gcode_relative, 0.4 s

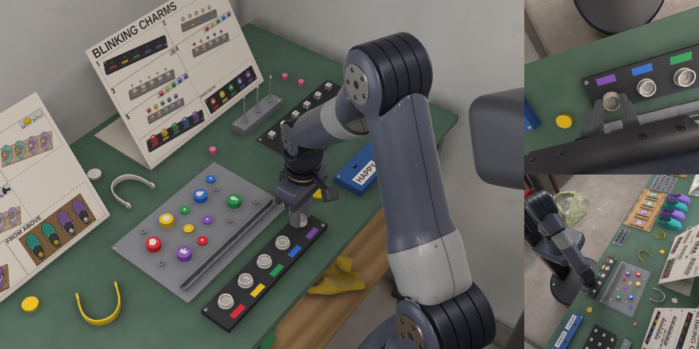R 436 -177 845, -1 0 -100, 0 100 0, 26. Base. Camera -52 570 1874, 43 -55 -71, -79 -62 0

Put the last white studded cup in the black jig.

G91 G1 X-0.3 Y0.4 Z-11.4 A0.0 B0.0 C0.0 S19.7
